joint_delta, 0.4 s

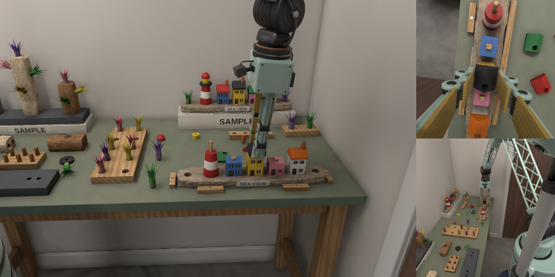R joints 13 41 108 5 34 -150, 733 -149 114, -5 6 -100, 73 68 1, 43. Torso joints 144. Base. Camera 55 -567 544, 67 58 -46, 66 -76 -1

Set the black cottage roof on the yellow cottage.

R500497499499503501491 B500500500
